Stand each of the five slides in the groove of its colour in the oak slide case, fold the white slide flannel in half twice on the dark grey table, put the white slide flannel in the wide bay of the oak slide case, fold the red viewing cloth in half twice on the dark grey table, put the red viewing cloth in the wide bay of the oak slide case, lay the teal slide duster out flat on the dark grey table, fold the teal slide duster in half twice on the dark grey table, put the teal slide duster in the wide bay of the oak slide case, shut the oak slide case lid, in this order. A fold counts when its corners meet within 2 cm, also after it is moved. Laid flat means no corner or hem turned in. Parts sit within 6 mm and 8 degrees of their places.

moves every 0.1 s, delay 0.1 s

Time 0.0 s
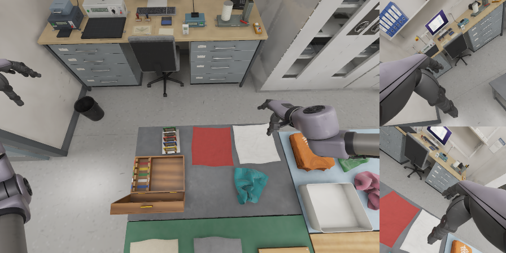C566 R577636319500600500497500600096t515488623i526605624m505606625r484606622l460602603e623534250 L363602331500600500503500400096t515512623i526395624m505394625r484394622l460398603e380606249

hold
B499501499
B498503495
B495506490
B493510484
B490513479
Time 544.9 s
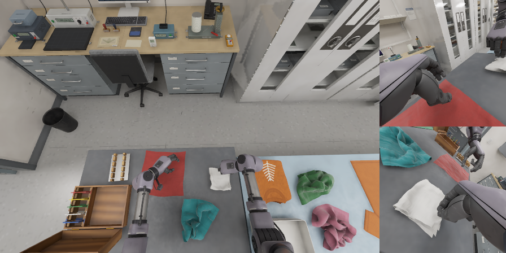C565 R555732278500600500400500497000t515542624i521552626m505550625r489541562l473538556e569652210 L480721287547588510462530413043t515482624i523424625m505424625r489460566l473463559e455652190

R506501503500500502500t500487501i501513501m500515501r500499502l500499502
R508501505500500502500t500477501i502521501m500520502r500499504l500499504
R509500505500500503500t500478500i502521500m500520500r500499504
R509501505500500503500i501512499m500513499
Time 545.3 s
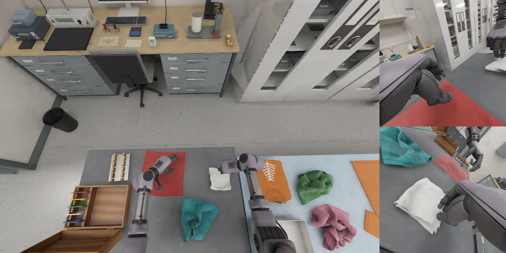C565 R557733279498600500400498497018t515530625i522564627m505563626r489540564l473538558e571652212 L480721287547588510462530413043t515482624i523424625m505424625r489460566l473463559e455652190

R509502504500500503500t500495500
R507502504500500504500
R505502503500500504500
R503503502500500503500
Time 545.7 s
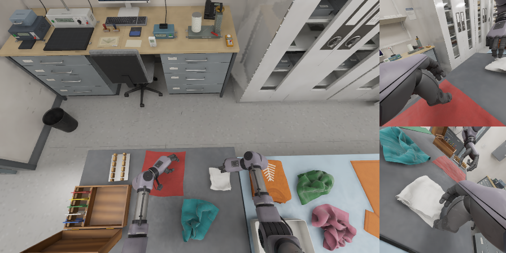C565 R560733281493600500400493497044t514517625i523576626m505576625r489540566l473538560e576651215 L480721287547588510462530413043t515482624i523424625m505424625r489460566l473463559e455652190

R502505500500500503500
R501506500500500503500
R501507500500500503500
R500508500500500503500
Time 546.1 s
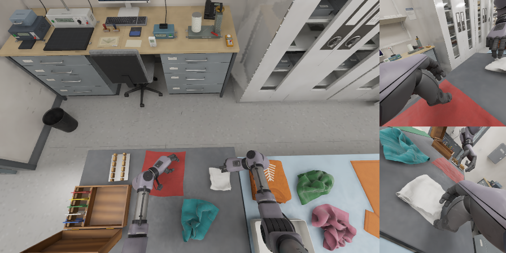C565 R561735282488599500401488497044t514517625i523576626m505576625r489540566l473538560e577650218 L480721287547588510462530413043t515482624i523424625m505424625r489460566l473463559e455652190

R500507500500500503500
R500504500
R500502500
hold
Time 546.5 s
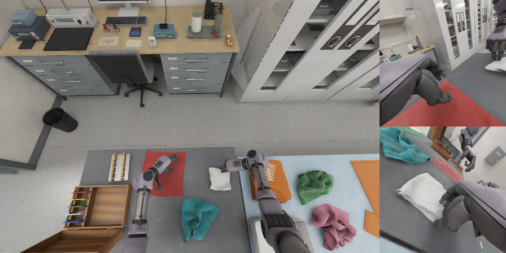C565 R561738282484599500401484497044t514517625i523576626m505576625r489540566l473538560e578650221 L480721287547588510462530413043t515482624i523424625m505424625r489460566l473463559e455652190

hold
R500501500
R500502499
R499503499
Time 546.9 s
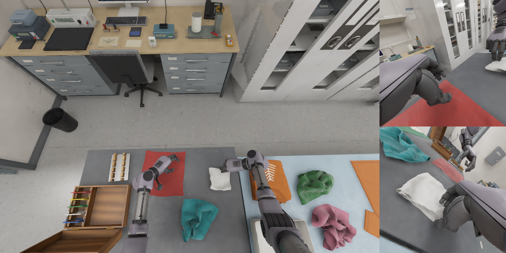C565 R561738282484599500401484497044t514517625i523576626m505576625r489540566l473538560e577650221 L480721287547588510462530413043t515482624i523424625m505424625r489460566l473463559e455652190

R499503499
R500502499
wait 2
Ri500497501m500497501
hold
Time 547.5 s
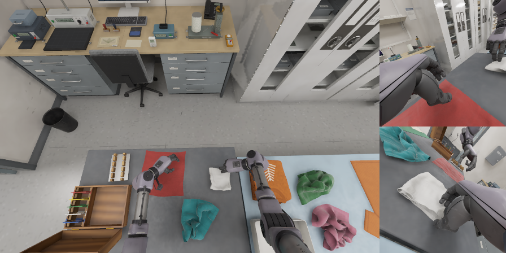C565 R561739281485599500401485497043t515518625i523576626m505576625r489540566l473538560e577650222 L480722287547588510462530413043t515482624i523424625m505424625r489460566l473463559e455652190

Ri500497501m500497501
Ri500495500m500497501
Ri499494499m500496500
Ri499494499m500496500
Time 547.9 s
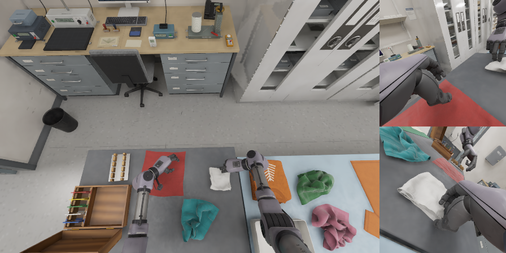C565 R561739281485599500401485497039t515518625i523572627m505572626r489540566l473538560e577650221 L480721287547588510462530413043t515482624i523424625m505424625r489460566l473463559e455652190

Ri500495499m500495499
Ri500496500m500495500
Rm500495500
hold
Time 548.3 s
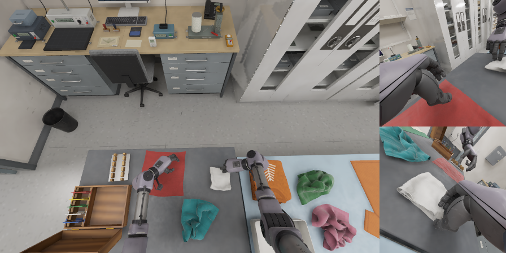C565 R561739281485599500401485497034t515518625i522566626m505567626r489540566l473538560e577650221 L480721287547588510462530413043t515482624i523424625m505424625r489460566l473463559e455652190

Rm500498499
hold
hold
R499502499500500499500
R498502499500500497500
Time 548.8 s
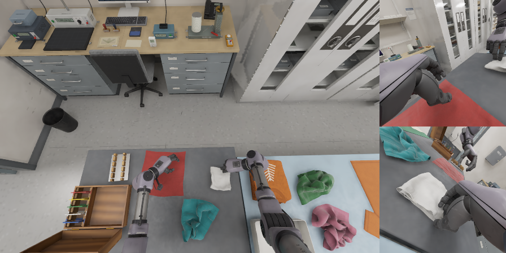C565 R561739281485599500401485497030t515518625i522564626m505563625r489540566l473538560e577650221 L480721287547588510462530413043t515482624i523424625m505424625r489460566l473463559e455652190

R498502499500501496500
R498502499500500496500
R499502499500500497500
hold
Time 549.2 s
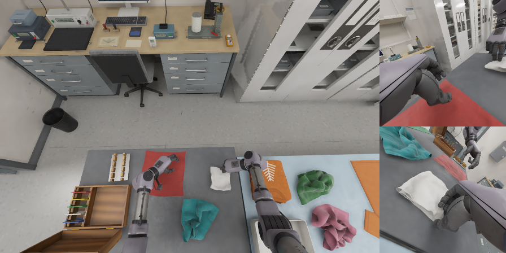C565 R560740281491600500400491497031t514518625i522564626m505563625r489540566l473538560e575651220 L480721287547588510462530413043t515482624i523424625m505424625r489460566l473463559e455652190

hold
Ri500497500m500497500
hold
Ri500497500m500497500
Ri500497500m500497501
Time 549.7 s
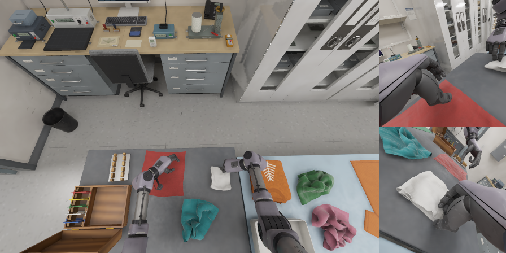C565 R560740281492600500400492498028t514518625i522561626m505561625r489540566l473538560e575651219 L480721287547588510462530413043t515482624i523424625m505424625r489460566l473463559e455652190

Ri500496499m500497500
hold
hold
Ri500499500
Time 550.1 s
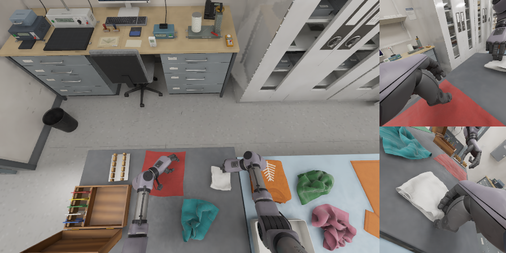C565 R560740281492600500400492498025t514518625i521558625m505557625r489540566l473538560e575651219 L480721287547588510462530413043t515482624i523424625m505424625r489460566l473463559e455652190

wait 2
R500498499
R500495499
R501494500
R500494500
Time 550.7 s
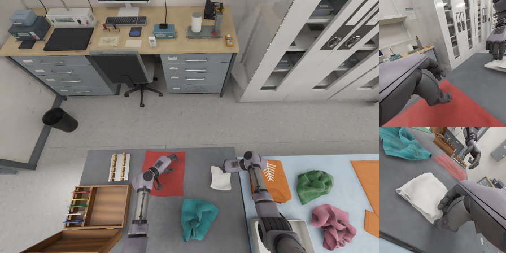C565 R560738281492600500400492498025t514518625i521557625m505557625r489540566l473538560e575651218 L480721287547588510462530413043t515482624i523424625m505424625r489460566l473463559e455652190

R500496500
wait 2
R500500500
hold
R499499500500499500500t501508500i501511500m500511500
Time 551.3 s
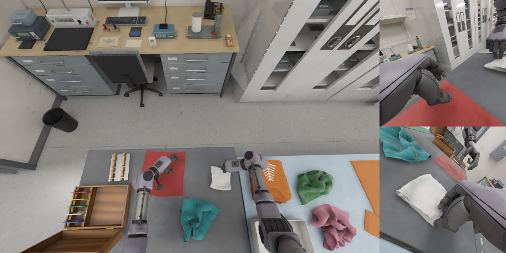C565 R560737281491600500400491498025t514518625i521557625m505557625r489540566l473538560e576651217 L480721287547588510462530413043t515482624i523424625m505424625r489460566l473463559e455652190

R498497500500497499500t501505500i501514500m500514500
R496495501500495497500t500499500i501515500m500515500
R495494501500494497500i501510500m500510500
R494494502500493497500m500505500
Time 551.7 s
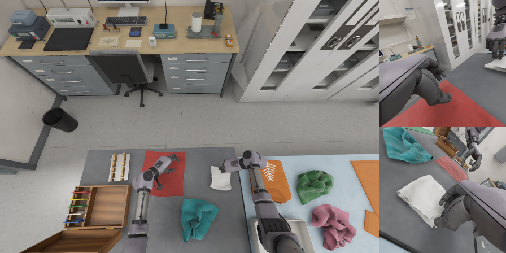C565 R559735281494600500400494492037t515521625i523573625m505573625r489540566l473538560e574651217 L480721287547588510462530413043t515482624i523424625m505424625r489460566l473463559e455652190

R496493501500493496500i500502500
R495493501501494496500
R496495501500495497500
R497497501500496498500
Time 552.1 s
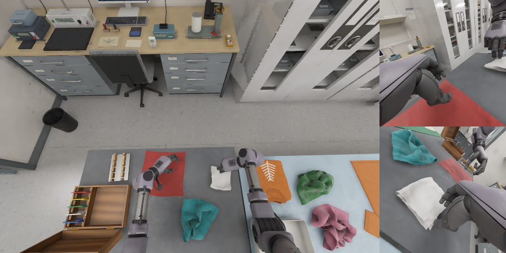C565 R558733282499600500401499483043t515518625i523576625m505576625r489540566l473538560e570652218 L480721287546588510462530413043t515482624i523424625m505424625r489460566l473463559e455652190

hold
hold
hold
hold
Rt502508500i501507500m500497501
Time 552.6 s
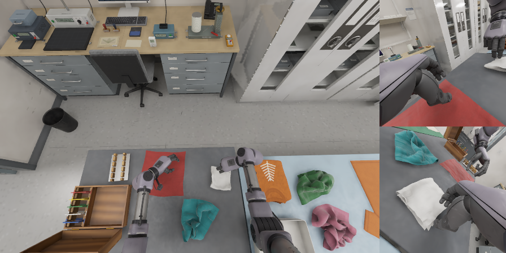C565 R557732282500600500402500480043t515518625i523576625m505576625r489540566l473538560e569652218 L480721287547588510462530413043t515482624i523424625m505424625r489460566l473463559e455652190

hold
Rt501508500i501507500m500497501
Rt501508500i501507500m500496500
Rt501508500i501507500m500495500
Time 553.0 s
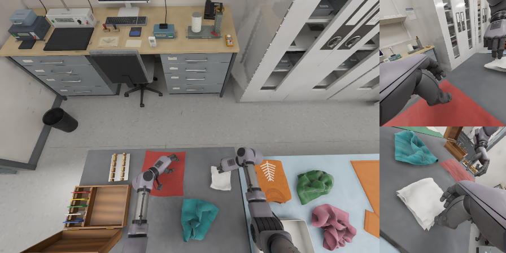C565 R557732282500600500402500480036t516527625i524584625m505572626r489540566l473538560e569652218 L480721287547588510462530413043t515482624i523424625m505424625r489460566l473463559e455652190

Rt501508499i501507499m500495499
Rt501506499i501507499m500495499
Ri501507499
Ri501507499
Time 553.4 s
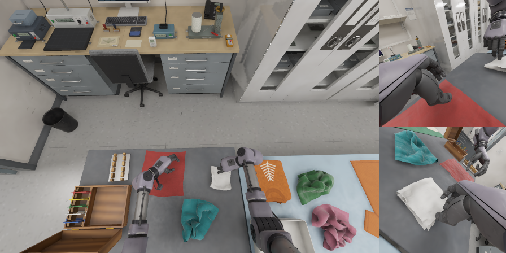C565 R557732282500600500402500480029t518536624i525593625m505566625r489540566l473538560e569652218 L480721287547588510462530413043t515482624i523424625m505424625r489460566l473463559e455652190

Ri501507499
Ri501507498
Ri501506498
Ri501506498
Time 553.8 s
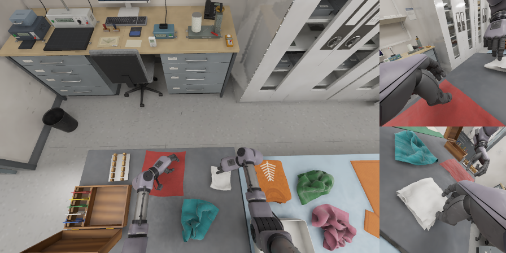C565 R557732282500600500402500480032t518537624i526602623m505565625r489540566l473538560e569652218 L480721287547588510462530413043t515482624i523424625m505424625r489460566l473463559e455652190

R502500499500503501500i501506498
R505500499501506501500i501506498
R508501499502509501500i501506498
R508502499502510501500i501506497
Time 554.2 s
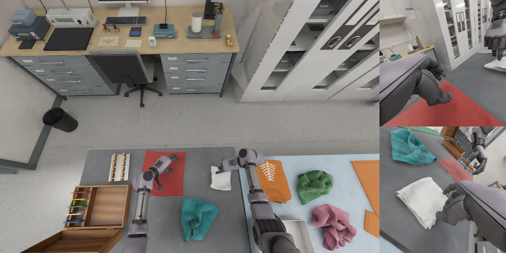C565 R558732282499600501401500486036t518537624i526610620m505565625r489540566l473538560e570652217 L480721287547588510462530413043t515482624i523424625m505424625r489460566l473463559e455652190

R508503499502511501500i501506497
R508503499502512502500i501506497
R509503499502513502500i501505497
R509504498502513501500i500504498
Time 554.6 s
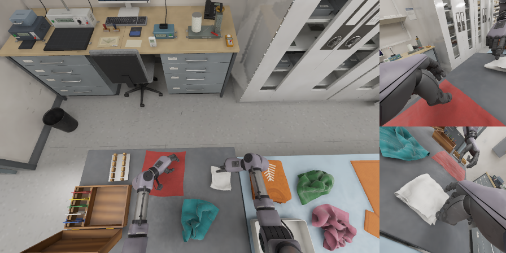C565 R562733282498600504400498503040t518537624i527618617m505565625r489540566l473538560e575651212 L480721287547588510462530413043t515482624i523424625m505424625r489460566l473463559e455652190

R508505498502513501500t500501500
R507505498503513502500
R506505499503512502500i500501500
R506505498502510501500
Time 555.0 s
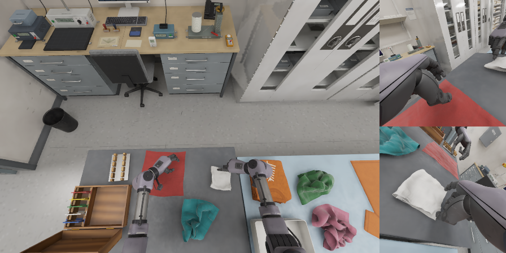C565 R565735281497600508403495522041t518538624i528621615m505565625r489540566l473538560e579651206 L480721287547588510462530413043t515482624i523424625m505424625r489460566l473463559e455652190

R505505498502509501500i500502499
R504504499502508501500i500502499
Ri500502499
hold
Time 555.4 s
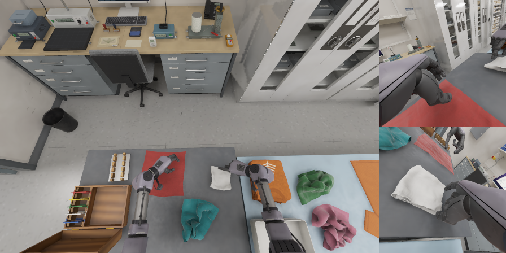C565 R567737281496599511406493535042t518538624i528624614m505565625r489540566l473538560e581650202 L480721287547588510462530413043t515482624i523424625m505424625r489460566l473463559e455652190

R500500500i500502499
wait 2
Ri500501499
R500501500i500501499
R500503500
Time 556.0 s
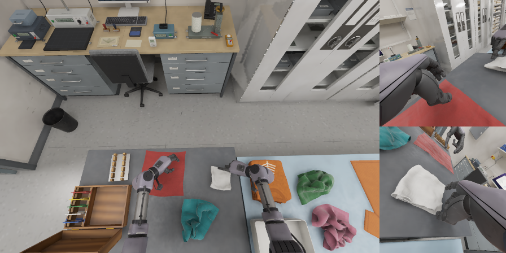C565 R567737281496599511406493535043t518538624i528626613m505565625r489540566l473538560e581650202 L480721287547588510462530413043t515482624i523424625m505424625r489460566l473463559e455652190

R500505500i500500501
R500505500
R500505500i500501499
R499505500i500503498
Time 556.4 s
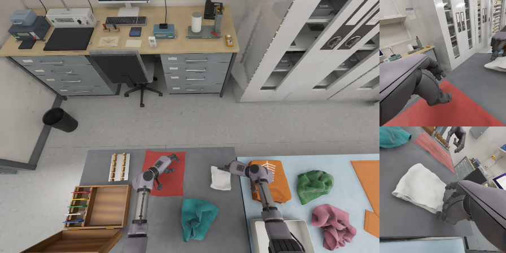C565 R567739281496599511406493535043t518538624i528627613m505565625r489540566l473538560e581650203 L480721287546588510462530413043t515482624i523424625m505424625r489460566l473463559e455652190

R499504500
hold
Rt500501499i500501499
Rt500499499i500502498
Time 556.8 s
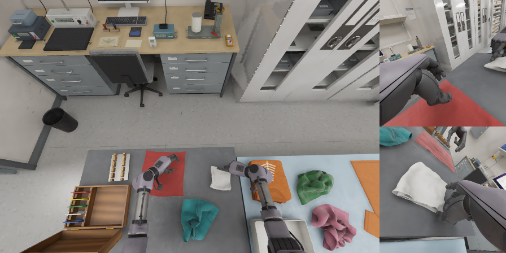C565 R567740281496599511406493534044t518538624i529630611m505565625r489540566l473538560e580650203 L480722287547588510462530413043t515482624i523424625m505424625r489460566l473463559e455652190

Rt500499500
Rt501500499i500502498m500497500
Rt501503499
Rt501504498m500497500
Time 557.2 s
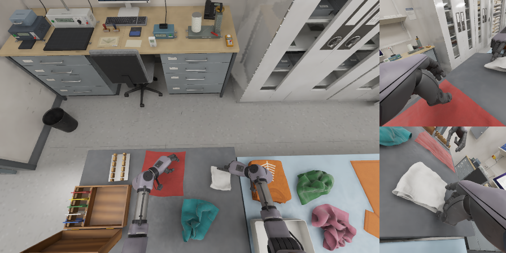C565 R567740281496599511406493534042t518538623i528628612m505563625r489540566l473538560e580650203 L480721287547588510462530413043t515482624i523424625m505424625r489460566l473463559e455652190

Rt500503499i500502498m500497500
Rt500500501m500497500
Rt500498501m500497500
Rt500498501i500503498m500497500
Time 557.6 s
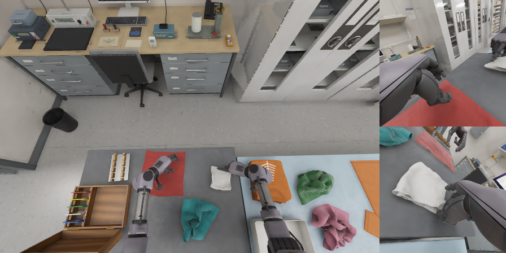C565 R567740281496599511406493535037t519541622i528627613m505560625r489540566l473538560e580650203 L480721287547588510462530413043t515482624i523424625m505424625r489460566l473463559e455652190

Rt500498501m500497500
Rm500497500
Ri500502498m500497500
Ri500502498
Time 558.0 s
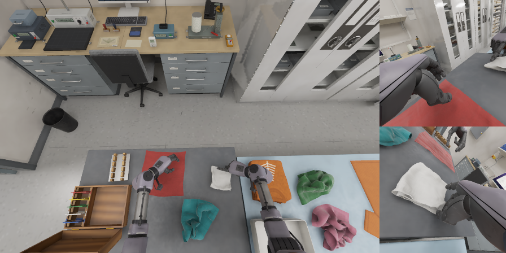C565 R567740281496599511406493535038t519540623i529629611m505556625r489540566l473538560e580650203 L480721287547588510462530413043t515482624i523424625m505424625r489460566l473463559e455652190

hold
Ri500502498
R500498500
R500494500
R500491500i500503498
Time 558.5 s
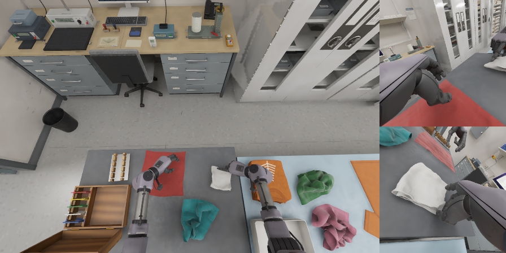C565 R567740281496599511406493535037t519539623i528627613m505555625r489540566l473538560e580650203 L480721287547588510462530413043t515482624i523424625m505424625r489460566l473463559e455652190

R500490500t500499501
R500492500
R500496500i500502498
Rt500499500i500502498
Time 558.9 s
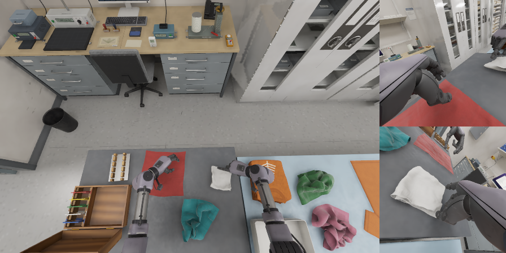C565 R567736281496599511406493534039t518538624i529629611m505555625r489540566l473538560e581650201 L480721287547588510462530413043t515482624i523424625m505424625r489460566l473463559e455652190

hold
Ri500502498
R499500500499498500500t497482501i495448514m500519500
R498499501499494499500t497480501i495456514m500520500
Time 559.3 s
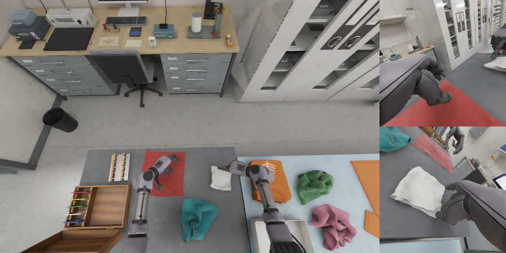C565 R567736281496599511406493534039t518537624i528626614m505556625r489540566l473538560e581650201 L480721287547588510462530413043t515482624i523424625m505424625r489460566l473463559e455652190

R496497502499491499500i496464507m500517500
R494497502499488499500i499487499
R493497502498487499500m500502500
R493497502498486498500
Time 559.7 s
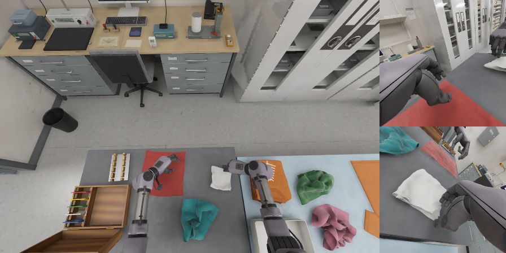C565 R565735281496600509402495520044t515518625i523578626m505576625r489540566l473538560e580651204 L480721287546588510462530413043t515482624i523424625m505424625r489460566l473463559e455652190

R493496503498484498500
R493496502497484498500
R493496503497484498500
R493497502498484498500
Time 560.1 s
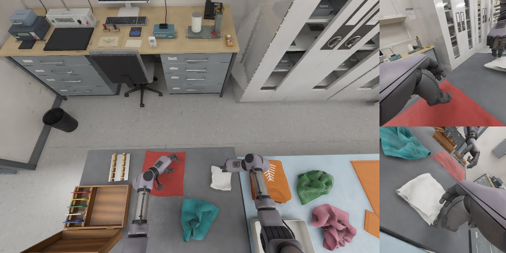C565 R562733282498600505400498497044t515517625i523576625m505576625r489540566l473538560e576651212 L480721287546588510462530413043t515482624i523424625m505424625r489460566l473463559e455652190

R492497502498485499500
R493497502498486499500
R494497502498488499500
R495497502498489498500
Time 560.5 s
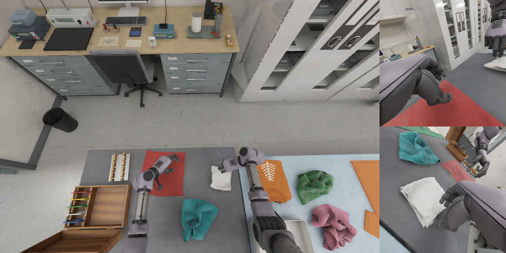C565 R559732283499600502403499477044t515517625i523576625m505576625r489540566l473538560e571651219 L480721287546588510462530413043t515482624i523424625m505424625r489460566l473463559e455652190

R496498501499492499500
hold
hold
hold
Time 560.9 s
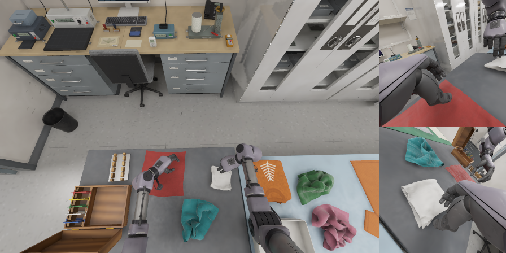C565 R558731283500600501406500466044t515517625i523576625m505576625r489540566l473538560e568651223 L480721287547588510462530413043t515482624i523424625m505424625r489460566l473463559e455652190

hold
R503503497
R506507494499500500500
R507509492
R507509493
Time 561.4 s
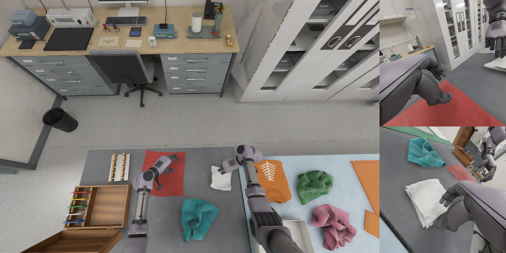C565 R559733281500600500406500467044t515517625i523576625m505576625r489540566l473538560e569651222 L480721287547588510462530413043t515482624i523424625m505424625r489460566l473463559e455652190

R507509492500500501500
R507508493
R504508496
R501508499
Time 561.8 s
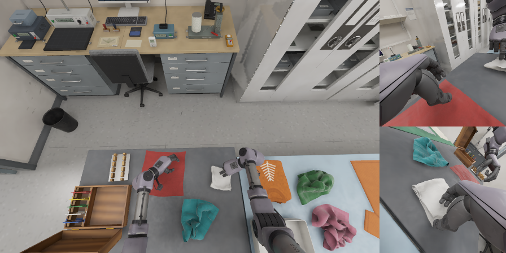C565 R562737278499600500406499466044t515517625i523576625m505576625r489540566l473538560e571651222 L480721287547588510462530413043t515482624i523424625m505424625r489460566l473463559e455652190

R499508501
R500507500
hold
hold
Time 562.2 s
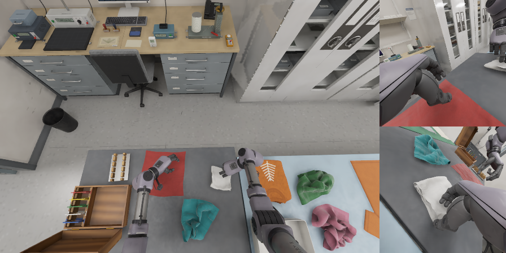C565 R562740278499600500406499466043t515517625i523576625m505576625r489540566l473538560e570651224 L480721287546588510462530413043t515482624i523424625m505424625r489460566l473463559e455652190

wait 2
Rt500504499i500497500m500497500
Rt500506499i500495500m500495500
R500502500
Rt500504500i500495500m500496500
R501501500t500503500i500498500m500499500
